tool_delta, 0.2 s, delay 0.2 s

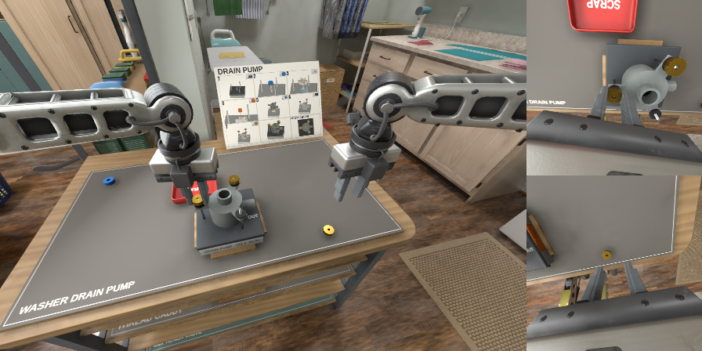R 187 325 304, 0 100 0, 97 0 25, 36. L -146 339 301, 0 100 0, 100 0 5, 23. Base. Camera 467, 0 67 74, 100 0 0

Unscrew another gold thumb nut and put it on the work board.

R500500500 L500500500500500399477 B500500500
